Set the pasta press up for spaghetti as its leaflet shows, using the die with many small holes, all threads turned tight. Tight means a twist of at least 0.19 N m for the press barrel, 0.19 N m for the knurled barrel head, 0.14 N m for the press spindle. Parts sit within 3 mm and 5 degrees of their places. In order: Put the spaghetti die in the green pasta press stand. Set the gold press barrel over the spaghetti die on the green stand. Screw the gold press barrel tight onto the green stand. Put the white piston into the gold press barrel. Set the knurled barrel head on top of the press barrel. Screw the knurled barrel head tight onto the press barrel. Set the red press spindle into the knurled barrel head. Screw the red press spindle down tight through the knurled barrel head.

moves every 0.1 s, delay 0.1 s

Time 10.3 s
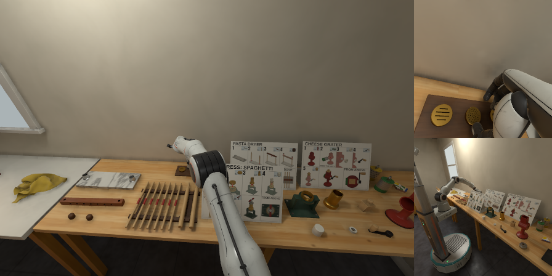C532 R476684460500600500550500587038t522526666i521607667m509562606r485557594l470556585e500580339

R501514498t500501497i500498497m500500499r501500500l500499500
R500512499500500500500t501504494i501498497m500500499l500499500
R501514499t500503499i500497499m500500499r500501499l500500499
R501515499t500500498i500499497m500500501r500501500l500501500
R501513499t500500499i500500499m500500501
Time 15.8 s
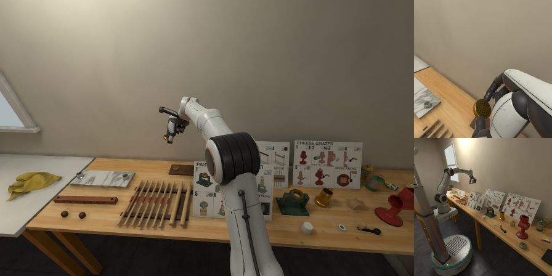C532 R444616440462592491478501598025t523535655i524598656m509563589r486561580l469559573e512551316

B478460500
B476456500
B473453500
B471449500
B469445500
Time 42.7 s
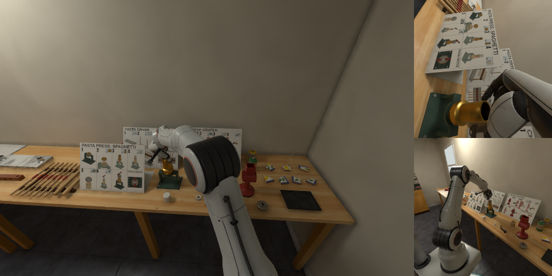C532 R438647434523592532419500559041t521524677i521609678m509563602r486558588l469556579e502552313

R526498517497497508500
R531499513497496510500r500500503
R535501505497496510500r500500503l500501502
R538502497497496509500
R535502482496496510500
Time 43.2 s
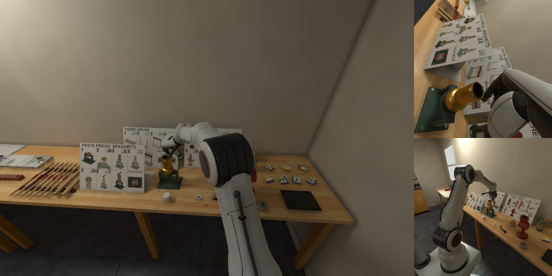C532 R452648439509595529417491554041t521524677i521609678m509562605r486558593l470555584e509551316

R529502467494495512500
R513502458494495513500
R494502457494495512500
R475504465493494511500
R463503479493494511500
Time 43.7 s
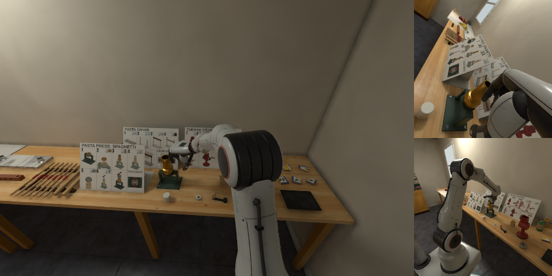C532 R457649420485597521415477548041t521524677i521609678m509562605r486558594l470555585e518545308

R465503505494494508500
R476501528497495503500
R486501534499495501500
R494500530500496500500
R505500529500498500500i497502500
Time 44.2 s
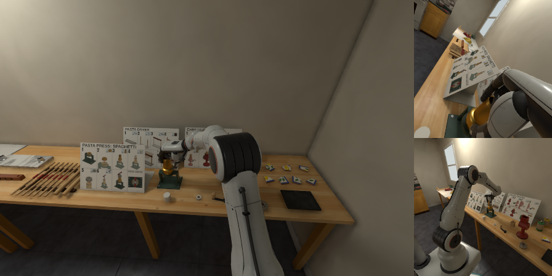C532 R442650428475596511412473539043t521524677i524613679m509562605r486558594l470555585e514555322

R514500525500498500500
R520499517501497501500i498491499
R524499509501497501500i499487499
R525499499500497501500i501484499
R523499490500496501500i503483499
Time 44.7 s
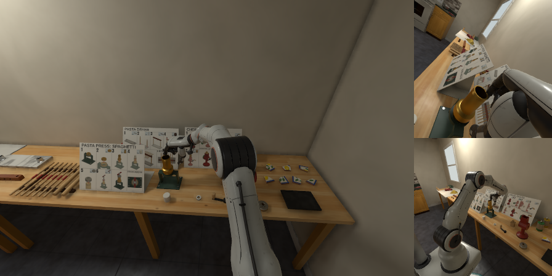C532 R450650436475596511410473535044t521524677i518617678m509562605r486558594l470555585e516560328

R515500480500495500500i503486499
R506501476500495499500i502493499
R495501477500495499500i502497500
R487502480500494499500i501501501
R479503487499494499500i501505501
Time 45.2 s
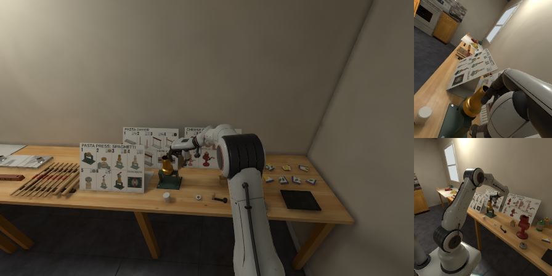C532 R453650427473596510408471527034t521524677i522597676m509562605r486558594l470555585e518556324

R475504496499495499500i500509502
R477505507499495499500i499514502
R482505517499496498500i497518502
R491504526499497498500i497519502
R500503530500498499500i495513500
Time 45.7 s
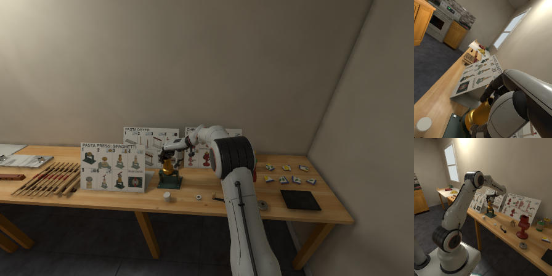C532 R443650431472596506406472518043t521524677i524615679m509562605r486558594l470555585e514563331

R511501525500498499500
R517500518500497500500i497496500
R522499509500497500500i498492500
R524500502500497500500i500488500
R522500492500496500500i502485500
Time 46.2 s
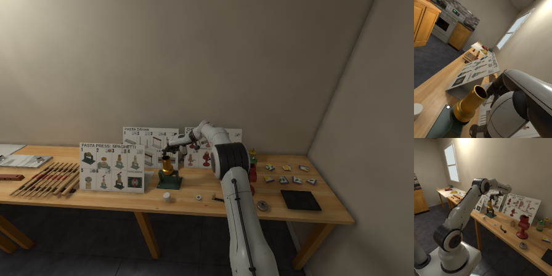C532 R450651439473596505405472514047t521524677i517622678m509562605r486558594l470555585e516572337

R518501481500495500500i503483500
R508501473500494500500i503486499
R496503473500494499500i503494500
R486503478499494497500i502499500
R479503483499494495500i501503501
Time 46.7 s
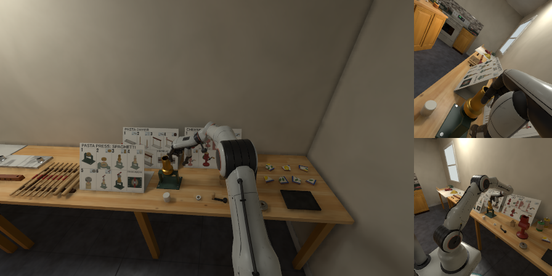C532 R454650430471596504405471507036t521524677i522599677m509562605r486558594l470555585e519566334

R473501493499496490500i500508501
R470498504499498485500i499512502
R472497513499500484500i497515501
R476497519500501485500i497515501
R481498519500501487500t500504500i496504500
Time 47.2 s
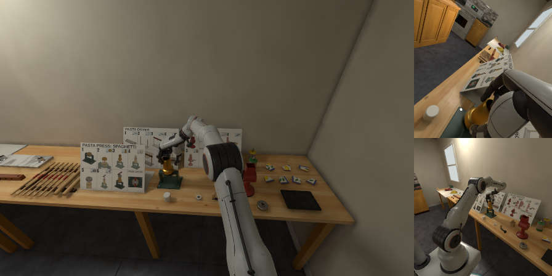C532 R441649432493600500400493502041t521524677i522611678m509562605r486558594l470555585e508574338

R487498510500501492500t501507500i499501500
R495498502
Rt500505500
Rt499504500
Rt500504500
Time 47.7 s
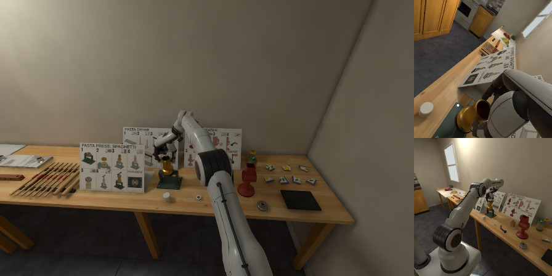C532 R438649434500600500400500503034t521532677i521612678m509562605r486558594l470555585e504580340

Rt500504500
Rt500501500i500497500
Rt501509498i501489499m500500498r500500497l501501498
Rt502519495i502479497m500499495r500500496l501501496
Rt503527492i503474494r500500496
Rm500500495r500500496l501501496
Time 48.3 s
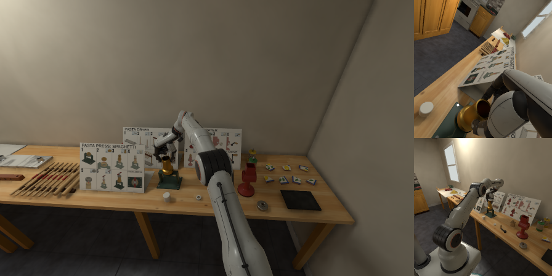C532 R438649434500600500400500503025t522536676i522602677m509562603r486558592l470556582e504580340

Rt502528492i502477494m500500495r500500496l501501496
Rr500501496
Ri503477495m500500496r500501496l500501497
Rm500500496r500501496l500501497
hold
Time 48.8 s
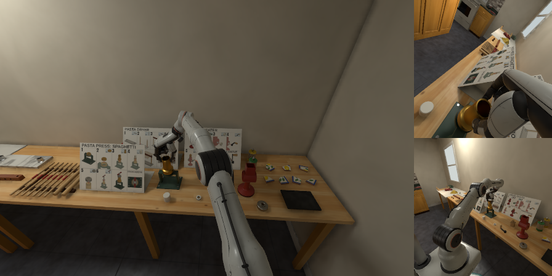C532 R438649434500600500400500503023t522537676i522601677m509562595r486558585l470558576e504580340

Rt502529492m500501496r500501496l500501497
R499498499500506500500
R499498499500513500500
R499499499501518500500t503529492m500501498r499502498l500501499
R499499499501521500500
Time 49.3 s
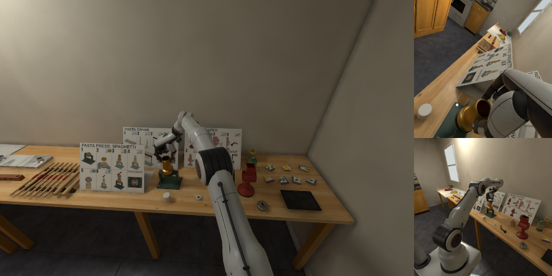C532 R438649434500600500401500513024t521537676i523601677m509563590r486559581l469559573e504576338

R500498499501522500500
R500499499501522500500
R499499499501522500500
R499499500501522500500
R500499500501522500500
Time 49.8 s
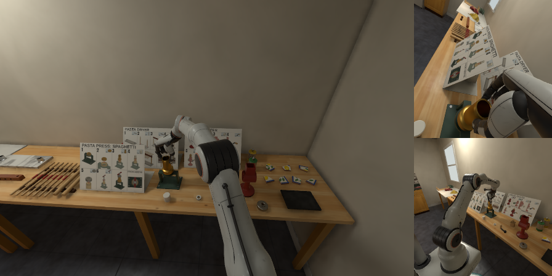C532 R438649434500600500414500550024t520537676i523601677m509564589r486561579l469560572e505563328

R500499500501522500500
R500499500501523499500t506529492i501478495
R500499500501523499500
R501499501501522499500t509529492
R501499501501522499500
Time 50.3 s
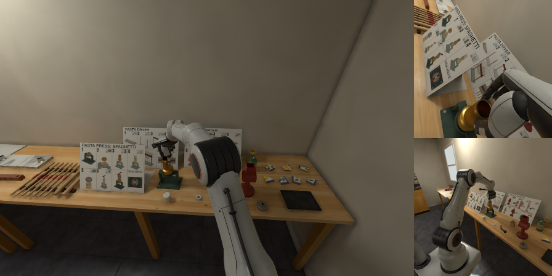C532 R438649434499600499444500583024t517537676i523600677m509564589r486561579l469560572e503556319

R501499501501518499500
R501499499500498500500
Rt513529492
hold
hold
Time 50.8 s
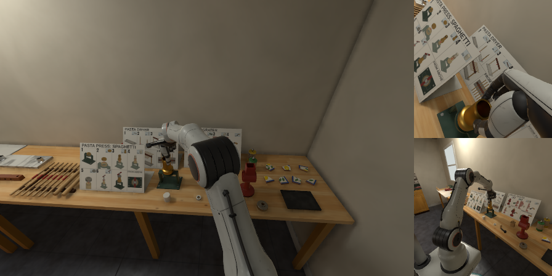C532 R438649434499600499452500588024t519537676i523601678m509564589r486561579l469560572e502556319

hold
Rt508525493i501481495
Rt503511498i500492499
Rt500499500i500501500
hold
Rt501499500i500502500
Rt501498500i500502500
Rt501495500i500504500m500500501r500500501l500500501
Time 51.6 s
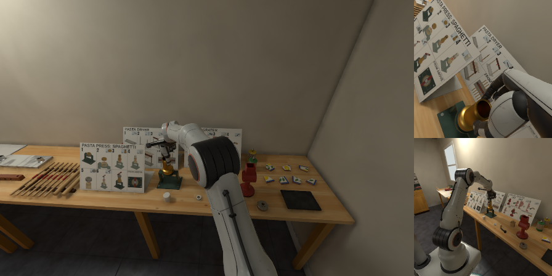C532 R438649434499600499453500588028t519534676i522604678m509564589r486561579l469560572e503556319

Rt502488500i500508500m500499508r500496504l500499502
Rt502491500i499505500m500497510r500497509l501497507
Ri499502500m500498511r500499506l501497509
R501498499t501500500i499498500m500500508r500500504l501499505
R501486499m500501506r500500503l500500504
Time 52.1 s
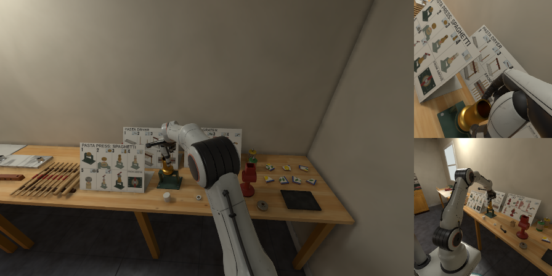C532 R438649434499600499453500588040t521524676i521609678m509561602r486558587l469557581e503556318

R501470499502498500500t500503500i500499500m500501504r500499506l501499504
R501461498506493500500i500499500
R502462495509488499500t501509499i501492499m500500499r500500501l501499500
R502463491511486499500t500501500i500497500m499500500r500500501l501500500
R502464487512486499500t500507500i500494500m500500499r500501500l500500499
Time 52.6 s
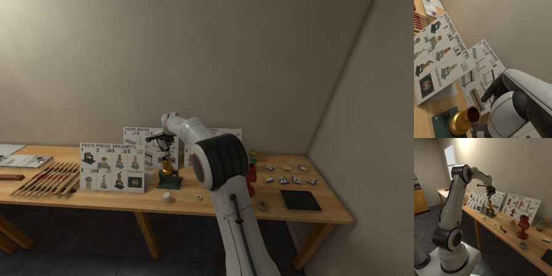C532 R438631433500599512440491579031t522531676i522603677m509562604r486557592l470556584e507549311

R502477479511485499500t500497501i500502501m500500501r500500502l500500501
R503494472510486499500i500502500r500500501
R504508473509488500500t500496500
R503514478507490500500
R503516484505492500500
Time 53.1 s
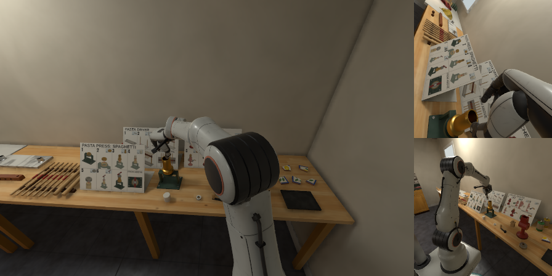C532 R439627423497595530424479561034t522528677i522605678m509562605r486557594l470556585e512542299

R502515487505493500500
R503513489505493500500
R503512490504493500500
R502514490504493499500
R502516489504493498500
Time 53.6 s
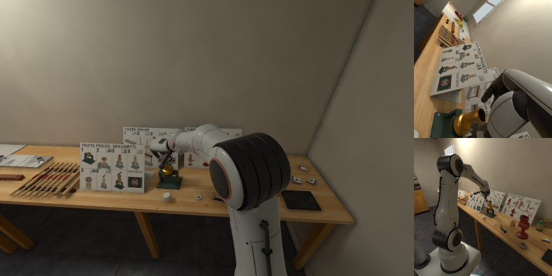C532 R439636416493592539416474547035t521528676i522606678m509562605r486557594l470556585e514540296

R502523486502490496500
R502531483501486494500
R502537481500483492500
R502539481500482491500
R502538483500483492500
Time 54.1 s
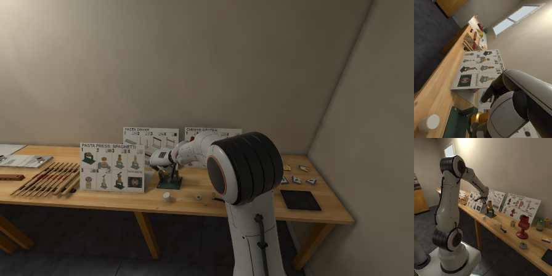C532 R439653408495592540404484522035t521528676i522606678m509562605r486557594l470556585e513542300

R502540484500483492500
R502539487500484492500
R501538489500485492500
R501533492500489494500
R501527495500493497500
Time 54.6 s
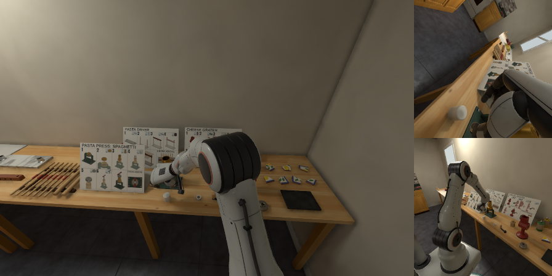C532 R440673402497592539400498496035t521528676i522606678m509562605r486557594l470556585e509547309

R502516498
hold
hold
hold
hold
hold
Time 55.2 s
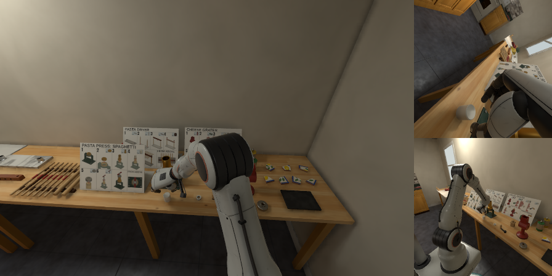C532 R440679401497592539400500492035t521528676i522606678m509562605r486557594l470556585e507550313

R500499499
hold
R500499499
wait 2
R502510499t500501500
R502521498t500504500i500498500
R502524498t501512498i501490499m500500497r500500497l501500497
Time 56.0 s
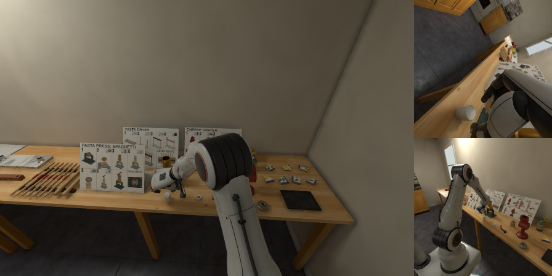C532 R440680401497592539400500492035t521528676i522606678m509562605r486557594l470556585e507550314

R502520499500500500500t500501500i500497500m500500501r500500501l501500500
R501511499t500507499i500494499m500500499r500500499l500500499
Rt499495501i499503501m500500502r500500502l500500502
R501498499l500500501
Rr500500501
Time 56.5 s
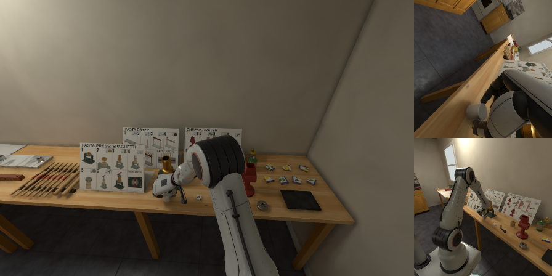C532 R440689401497592539400500492026t521534676i522601678m509562605r486557593l470555584e505554318

Rt500502500i500498500
Rt500505500i499495500
hold
Rt500504500i500495500
Rt500503500i500494500
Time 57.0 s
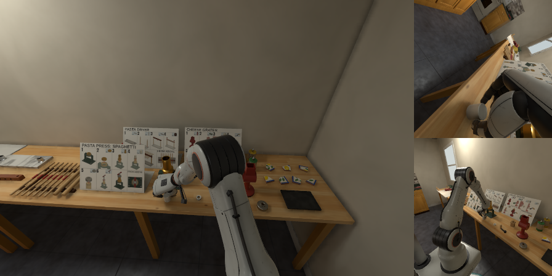C532 R440689401497592539400500492023t521536676i521599678m509562605r486557594l470555585e505554318

Rt500503500i500494500
Rt500501500i500497499
Rt501506499i501494498m500500498r500500498l500500498
Rt501511497i502490497m500499495r500500496l501500496
Rt501513497i502488497r500500496l501501496
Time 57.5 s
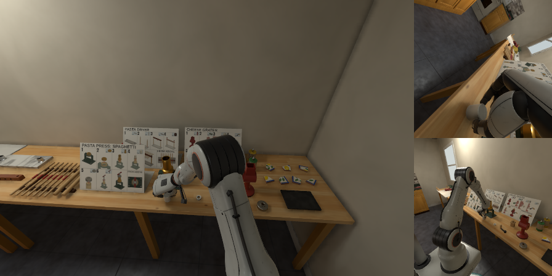C532 R440689401497592539400500492021t521537677i521595678m509562605r486557594l470555584e505554318

Rm500500495r500500496l501501496
Rm500500495r500500496l501501496
Rr500500496
Rm500500496r500501496l500501497
Rm500500496r500501496l500501497
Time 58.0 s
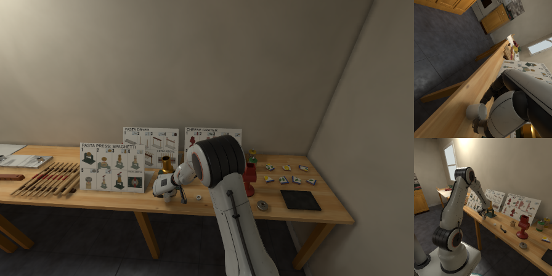C532 R440689401497592539400500492019t521538676i522594678m509561597r486557587l470557578e505554318

R501497499
R501488499m500501496r499501496l500501497
R500476500
R500463500
R501455499m500502498r500502499l500501499
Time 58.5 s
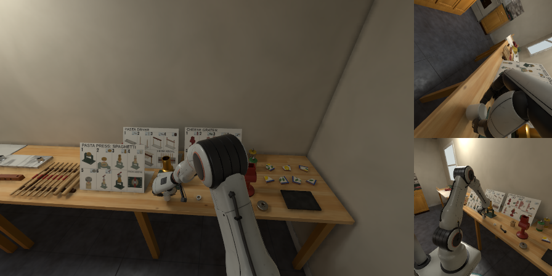C532 R440684401497592539400500492019t521538676i522594678m509562591r486558581l469558573e506552315

R501451499
R500450501
R500451506r499502499
R500450512
R499453518
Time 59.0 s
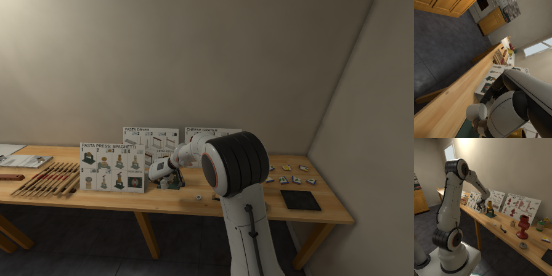C532 R440659402497592539400500492020t521538676i522594678m509564589r486560580l469560572e511544304

R498455523500499500500
R498458527
R499459530
R498462534
R497467536500500500500
